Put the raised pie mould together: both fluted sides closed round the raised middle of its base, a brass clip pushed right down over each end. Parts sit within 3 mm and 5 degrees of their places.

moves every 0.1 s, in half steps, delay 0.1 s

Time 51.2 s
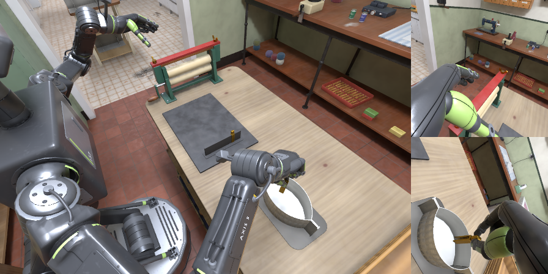C549 R549631320531594484562493578000t515537624i516556626m506544566r490542560l479540554e484604243 L439584462575567502489516402096t515512623i521394624m504394625r487393622l472396602e349608460

R555498442500536498500t502506499r500500499l500500499
R552498443500534498500
R548502447500532498500
R542506454500528498500
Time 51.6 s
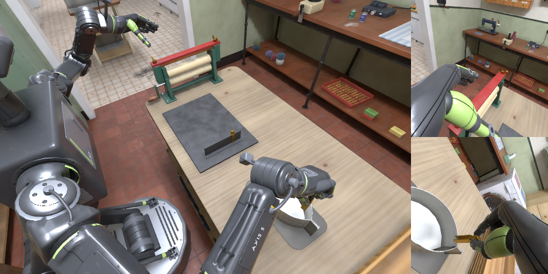C549 R561632307526594477580493560000t516537625i516556626m506544566r490542559l478540553e484604244 L439584462575567502489516402096t515512623i521394624m504394625r487393622l472396602e349608460

R532514466498520498500
R521518478498514500500
R508510489500508500500
hold
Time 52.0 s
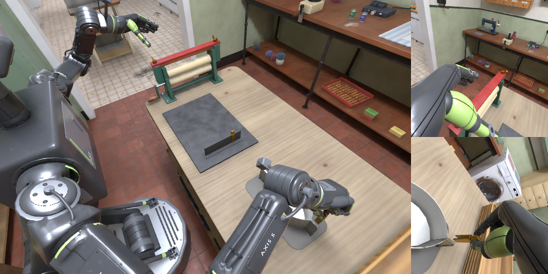C549 R566636302523594473586493550000t516537625i516556626m506544566r490542559l478540553e485605245 L439584462574567502489516402096t515512623i521394624m504394625r487393622l472396602e349608460

hold
hold
R498498500
hold
R498502502498496502500
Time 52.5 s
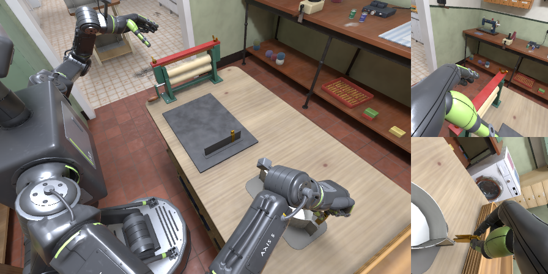C549 R566635302523593473586493550000t516537625i516556626m506544566r490542559l478540553e485605245 L439584462574567502489516402096t515512623i521394624m504394625r487393622l472396602e349608460

R496508501492492509500t500506498
R496508501492492511500
hold
hold
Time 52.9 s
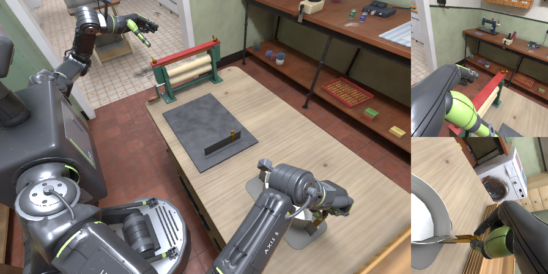C549 R566637302520593470584500554000t515537625i516556626m506544566r490542559l478540553e486605247 L439584462574567502489516402096t515512623i521394624m504394625r487393622l472396602e349608460

hold
R496500497500502498500
R496506497500504498500
R498508500
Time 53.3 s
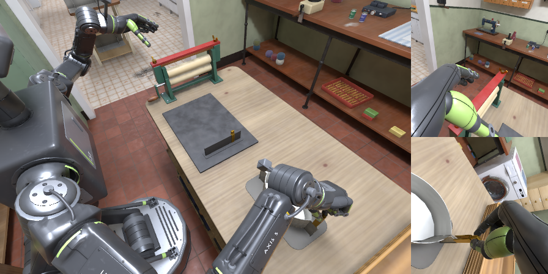C549 R566638302520593470585499552000t515537625i516556626m506544566r490542559l478540553e486606246 L439584462575567502489516402096t515512623i521394624m504394625r487393622l472396602e349608460

R498510500
R498518500
R498528498
R498534498
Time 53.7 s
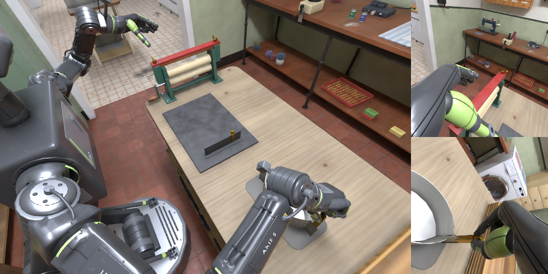C549 R566640302521593470585498552000t514537625i516556626m506544566r490542559l478540553e485606246 L439584462575567502489516402096t515512623i521394624m504394625r487393622l472396602e349608460

R497544495e493504493
R501540496
R501530496
R499532496
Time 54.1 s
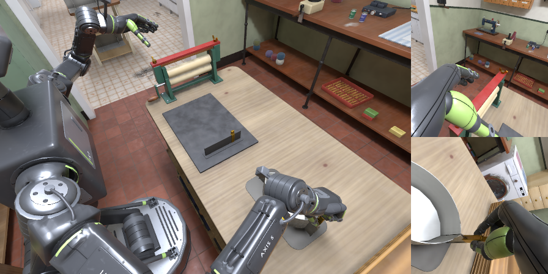C549 R565648302520593470585499553000t514534625i516556626m506544565r490542559l478540553e485607245 L438584462575566502489516402096t515512623i521394624m504394625r487393622l472396602e349608460

R501528496
hold
Rt503509497i501495498m500500501
R498498500
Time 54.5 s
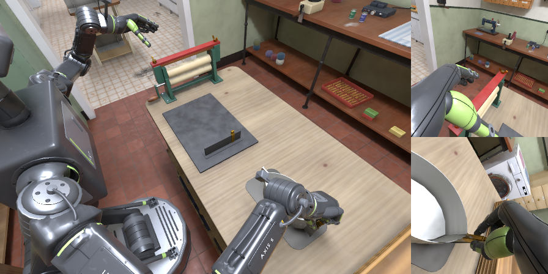C549 R566650301520593470585499553000t514535625i516557626m506544566r490542559l478540553e485608245 L439584462574567502489516402096t515512623i521394624m504394625r487393622l472396602e349608460

hold
hold
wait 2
R498494502
hold
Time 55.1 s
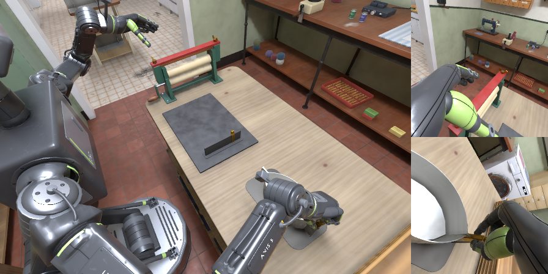C549 R566650302520593470585499552000t515536624i516557626m506544566r490542559l478540553e485608245 L439584462575567502489516402096t515512623i521394624m504394625r487393622l472396602e349608460

hold
hold
R498502502493498496500
R497508504483498494500
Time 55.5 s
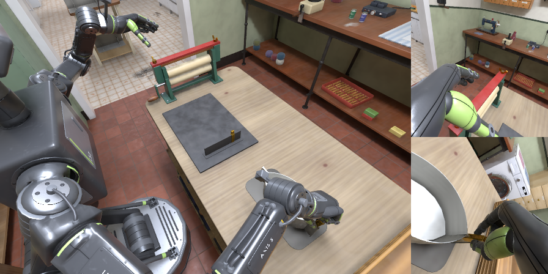C549 R566650302520593469585499553000t515536624i516557626m506544566r490542559l478540553e485608246 L439584462575567502489516402096t515512623i521394624m504394625r487393622l472396602e349608460

R497516505476498495500
R497518505476498495500
R498520502487498495500
R498520500
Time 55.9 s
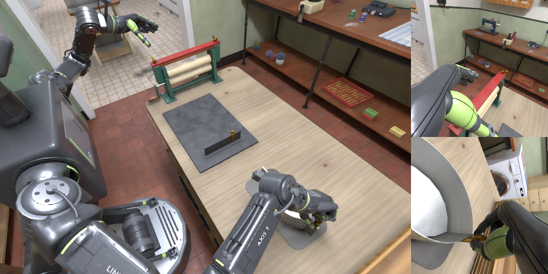C549 R566653302525586456584504554000t515536624i516558626m506544566r490542559l478540553e486611249 L439584462574567502489516402096t515512623i521394624m504394625r487393622l472396602e349608460

R498516498
R498512498500500500500
hold
hold
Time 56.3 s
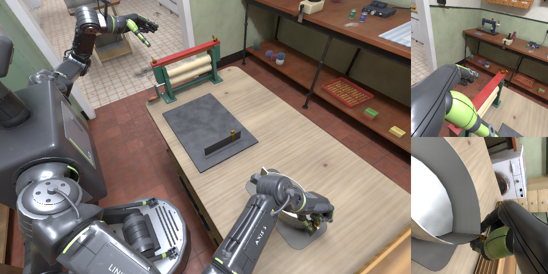C549 R566657302525586456584503554000t515536624i516558626m506544566r490542559l478540553e486611249 L439584462575567502489516402096t515512623i521394624m504394625r487393622l472396602e349608460

Rt501505499i500494499
Rt500502500i500498500
Rt500499500i500501500
Rt500497500i500503500
Rt501495499i500505499
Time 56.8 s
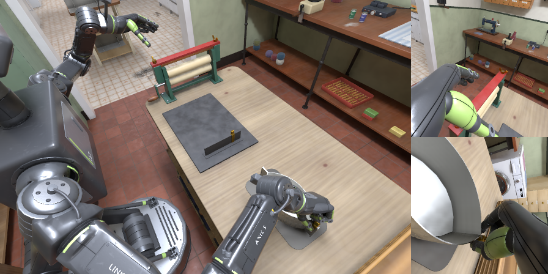C549 R566657302525586455584504554001t515535625i516559626m506544566r490542559l478540553e486612249 L439584462575567502489516402096t515512623i521394624m504394625r487393622l472396602e349608460

Rt500494500i499506499m500499503r500499503l500499502
R498498500t500496500i499504499m500498504r500499505l500499504
Rm500498504
Rm500499503r500500504l501501503
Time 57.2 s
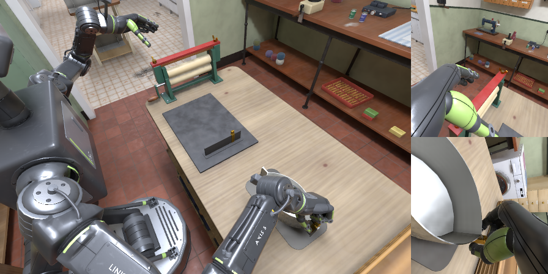C549 R565657302525586455584504554009t515530624i515564625m506542570r490541563l478539557e486612249 L439584462575567502489516402096t515512623i521394624m504394625r487393622l472396602e349608460

Rm500500503l501500502
Rm500501503
Rm500501503r500500501l500500501
Ri500499500m500502503l500500501
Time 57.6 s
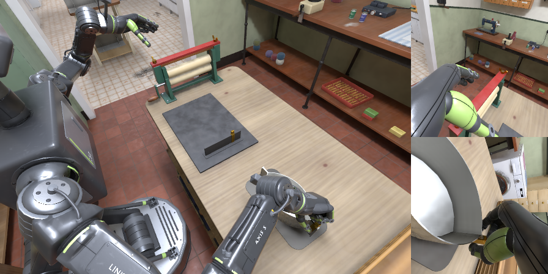C549 R565657302525586455584504554009t515529624i515565625m507542573r490541565l479539559e486612249 L439584462575567502489516402096t515512623i521394624m504394625r487393622l472396602e349608460

Rm500501501
hold
hold
R498474498
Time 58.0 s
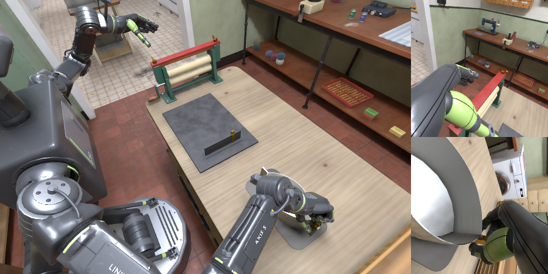C549 R565657302525586455584504554009t515529624i515564625m507543574r490541566l478539559e486612249 L439584462575567502489516402096t515512623i521394624m504394625r487393622l472396602e349608460

R498450500
R492430509500496500500
R483420521500488500500
R471432541502478502500
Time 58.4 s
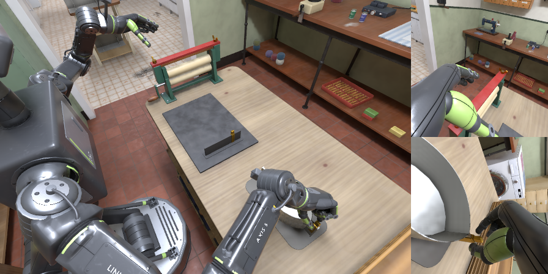C549 R565646303526586456583504556009t515529624i515564625m507543574r490541566l478539559e487608249 L439584462575567502489516402096t515512623i521394624m504394625r487393622l472396602e349608460

R461454559504470503500
R455478568505464503500e504492503
R453492572505462503500e504494503
R453498572505462503500
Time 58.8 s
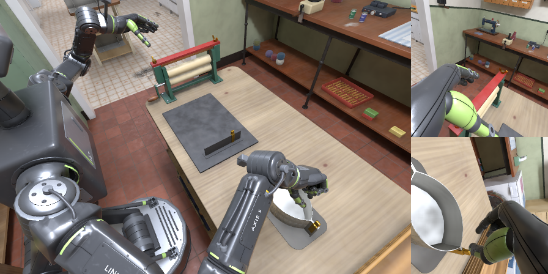C549 R557638317534587466567503574009t515529624i515564625m507543574r490541566l478539559e488606250 L439584462575567502489516402096t515512623i521394624m504394625r487393622l472396602e349608460

R453500570505462503500
R453498570504462503500
R455498570504462503500
R455498572505462503500
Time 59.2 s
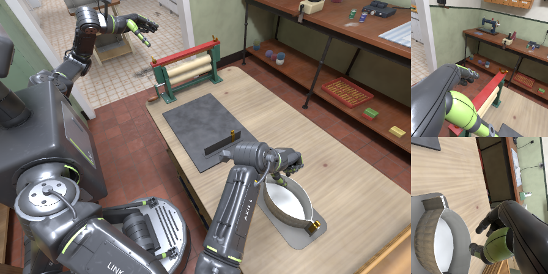C549 R547638333540589479543502590009t515529624i515564625m507543574r490541566l478539559e489608253 L439584462575567502489516402096t515512623i521394624m504394625r487393622l472396602e349608460

R455498572505462505500
R453498572503462505500
R455498570503462505500
R455498570503462505500
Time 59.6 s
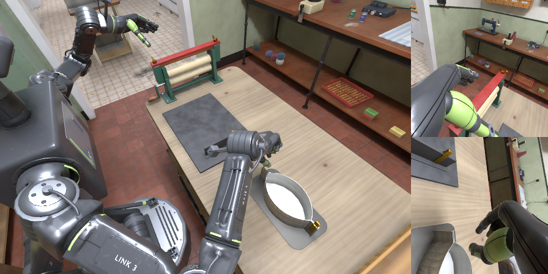C549 R537638350542591493515500599009t515529624i515564625m507543574r490541566l478539559e492610260 L439584462575567502489516402096t515512623i521394624m504394625r487393622l472396602e349608460

R457498571503462505500
R457498571503462505500
R456498573503462505500
R457500571503462505500e513502556
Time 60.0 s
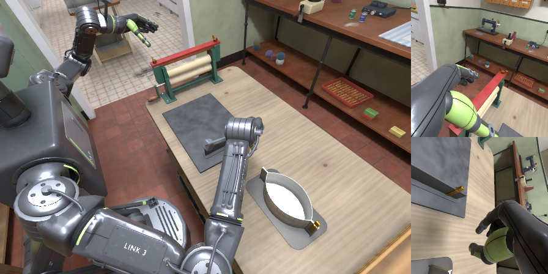C549 R527638366538592507486498599009t515529624i515564625m507543574r490541566l478539559e495612271 L439584462575567502489516402096t515512623i521394624m504394625r487393622l472396602e349608460

R456504573503462505500
R457508571503462505500
R457516569501464506500
R469524551501472504500
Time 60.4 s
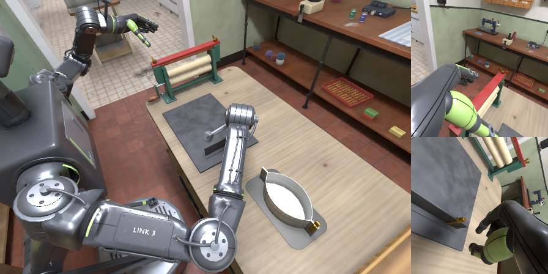C549 R518640383531593518459496591009t515529624i515564625m507543574r490541566l478539559e497613285 L439584462575567502489516402096t515512623i521394624m504394625r487393622l472396602e349608460

R479528532502482502500
R489518514502490500500
hold
R500498498500500500500
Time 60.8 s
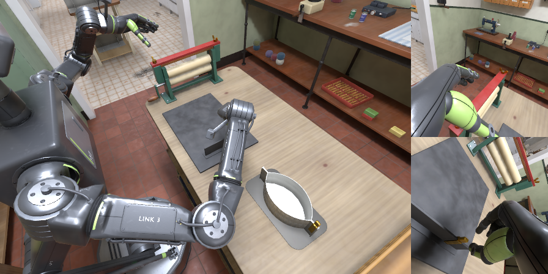C549 R514645390527594522448495585009t515529624i515564625m507543574r490541566l478539559e496616289 L439584462575567502489516402096t515512623i521394624m504394625r487393622l472396602e349608460

hold
hold
hold
hold
R499498494
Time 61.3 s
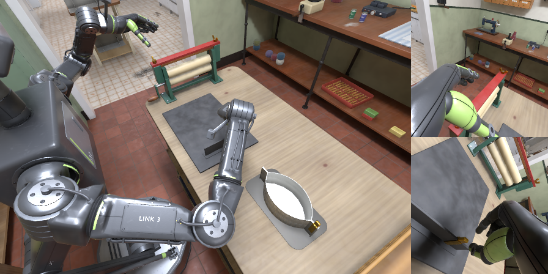C549 R514645390527594522448495585009t515529624i515564625m507543574r490541566l478539559e496616289 L439584462575567502489516402096t515512623i521394624m504394625r487393622l472396602e349608460

hold
R501498496
hold
hold
hold
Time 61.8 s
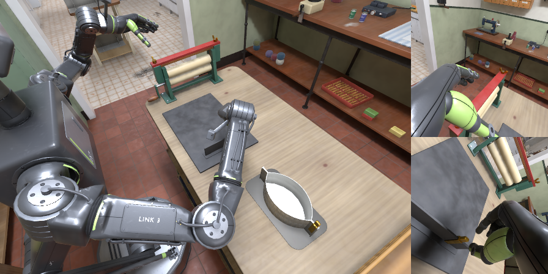C549 R514645390527594522448495585009t515529624i515564625m507543574r490541566l478539559e496616289 L439584462575567502489516402096t515512623i521394624m504394625r487393622l472396602e349608460

R499508496
R497518495
R497526495500502498500
R498526498
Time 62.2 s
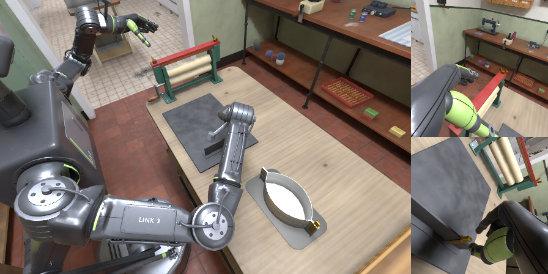C549 R514648389528594522449495586009t515529624i515564625m507543574r490541566l478539559e496618288 L439584462575567502489516402096t515512623i521394624m504394625r487393622l472396602e349608460

R498522498
R500516498
R498508498
hold
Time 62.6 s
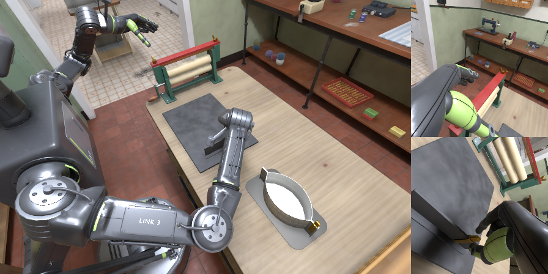C549 R514652389528594522449495586009t515529624i515564625m507543574r490541566l478539559e495619288 L439584462575567502489516402096t515512623i521394624m504394625r487393622l472396602e349608460

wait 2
Rt500505500i500496500
R500498498
Rt500505500i500496500
Rt500505500i501496500
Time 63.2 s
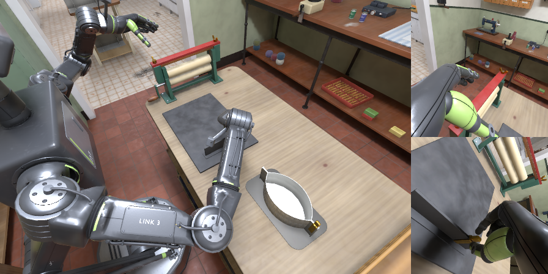C549 R514653389528594522449495586004t515533624i516560625m507543574r490541566l478539559e495619288 L439584462575567502489516402096t515512623i521394624m504394625r487393622l472396602e349608460

Rt500505500i501496500
Rt500505500i501496500
Rt500501500i500498500
Rt500504498i500496498m500500499r500500499l501500499
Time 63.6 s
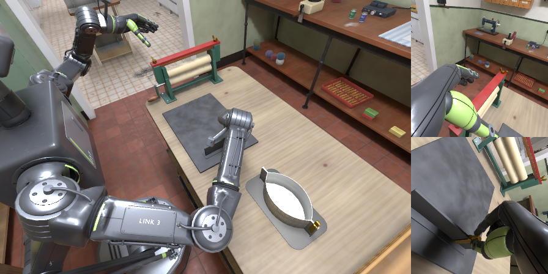C549 R514652389528594522449495586000t515537625i516558626m507543574r490541566l478539559e495619288 L439584462575567502489516402096t515512623i521394624m504394625r487393622l472396602e349608460

Rt501506498i501495498m500500497r500500497l501500497
Rt501507498i501494498
Rm500500497r500500497l500500497
Rm500500497r500500497l500500498
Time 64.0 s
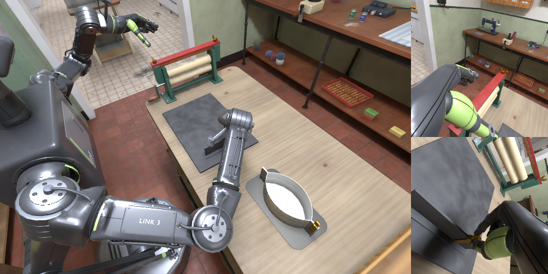C549 R514653389528594522449495586000t515538624i516557625m507544572r490541563l479539557e495619288 L439584462575567502489516402096t515512623i521394624m504394625r487393622l472396602e349608460

Rm500500497l500501498
hold
R498486498m500500497r500501498l500501499
R498470498
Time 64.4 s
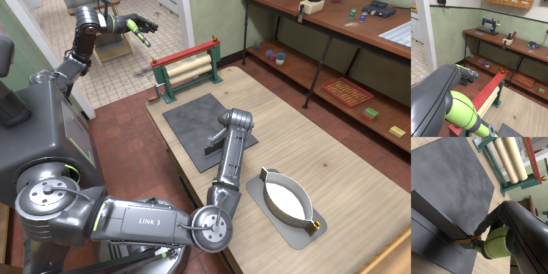C549 R514652389528594522449496586000t515538624i516557625m507544568r490541560l478540554e495619288 L439584462575567502489516402096t515512623i521394624m504394625r487393622l472396602e349608460

R500452498
R498438498
R498436498
R498446498e509468506
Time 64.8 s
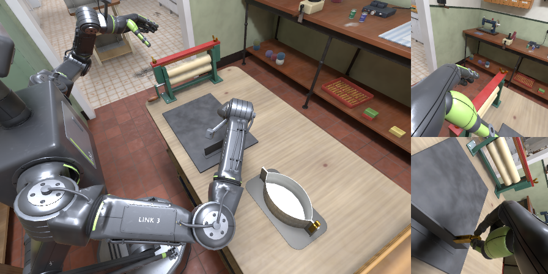C549 R514640389528593522449496586000t515538624i516557625m507544566r490541559l478541554e497614289 L439584462575567502489516402096t515512623i521394624m504394625r487393622l472396602e349608460

R498464498
R499484496
hold
hold
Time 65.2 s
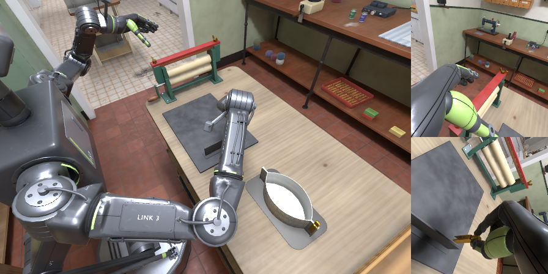C549 R513636389528594522449496586000t515538624i516557625m507544566r490541559l478541554e497611289 L439584462575567502489516402096t515512623i521394624m504394625r487393622l472396602e349608460

hold
R501478494500504500500
R504460489500510500500
R510462480502520500500
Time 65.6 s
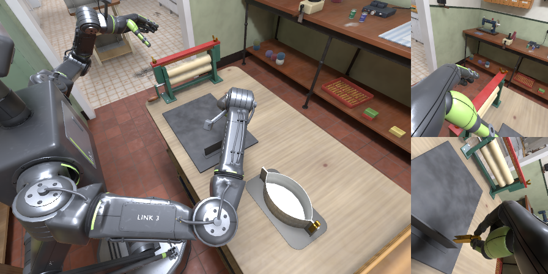C549 R514632388529594521452496587000t515538624i516557625m507544566r490541559l478541554e498609289 L439584462575567502489516402096t515512623i521394624m504394625r487393622l472396602e349608460

R515474468502530500500
R517486465502536500500
R519494465500536500500
R519498465500536500500
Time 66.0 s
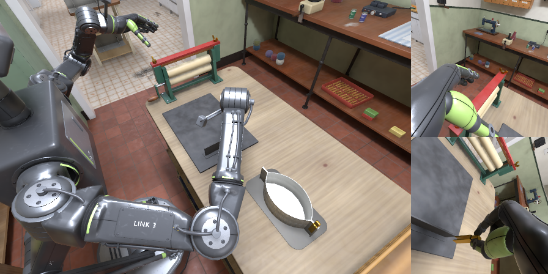C549 R518629382533594514475495597000t515538624i516557625m507544566r490541559l478541554e498608282 L439584462575567502489516402096t515512623i521394624m504394625r487393622l472396602e349608460

R517498465500536498500
R517498465500536498500
R517498465500536500500
R519498465500536500500
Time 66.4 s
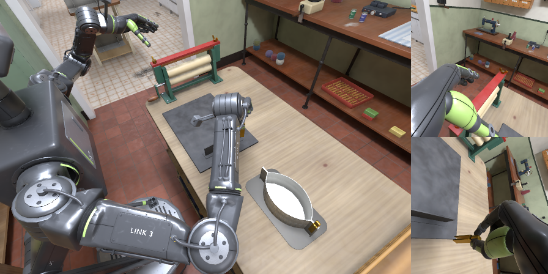C549 R522628374536593504502494600000t515538624i516557625m507544566r490541559l478541554e497607276 L439584462575567502489516402096t515512623i521394624m504394625r487393622l472396602e349608460

R519498465500536498500
R519498467500538498500
R519498467500536500500
R517498465500536500500
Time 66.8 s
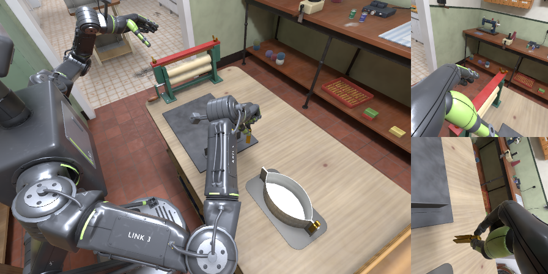C549 R528628366536593493533494594000t515538624i516557625m507544566r490541559l478541554e497607273 L439584462575567502489516402096t515512623i521394624m504394625r487393622l472396602e349608460

R519498465500536498500
R519498467500536498500
R519498465500536500500e501492496
R519498465500536500500
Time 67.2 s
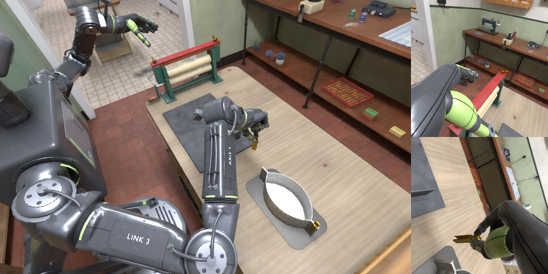C549 R531629359534593485554494584000t515538624i516557625m507544566r490541559l478541554e497606272 L439584462575567502489516402096t515512623i521394624m504394625r487393622l472396602e349608460

R519498465500536498500
R519500467500536498500
R519502467500536500500
R519510465500536500500
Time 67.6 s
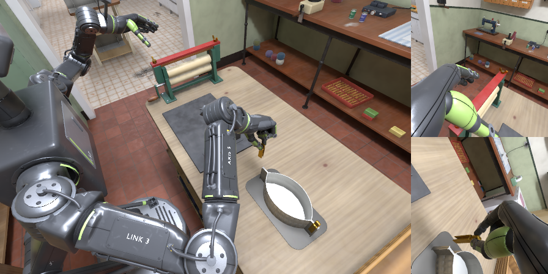C549 R536629352529593477575493566000t515538624i516557625m507544566r490541559l478541554e497606272 L439584462575567502489516402096t515512623i521394624m504394625r487393622l472396602e349608460

R519518467498534498500
R513526476498526498500
R507530485500516500500
R504520493
